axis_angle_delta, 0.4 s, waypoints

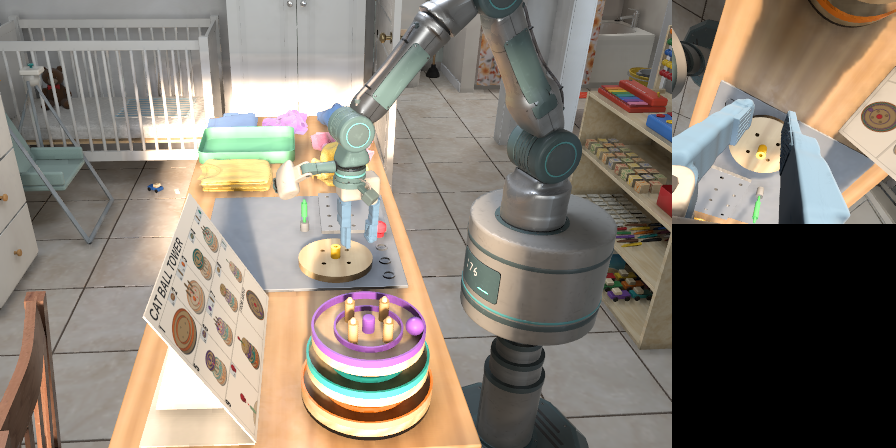R 505 -8 153, 0 0 -100, 100 -9 0, 38. Base. Camera 977 1077 823, -33 -82 -47, -93 37 1

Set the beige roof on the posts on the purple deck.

position: -1.3 -13.7 -6.6; rotation: -0.01 0.03 1.00 9.7
base: 0.0 0.0 0.0
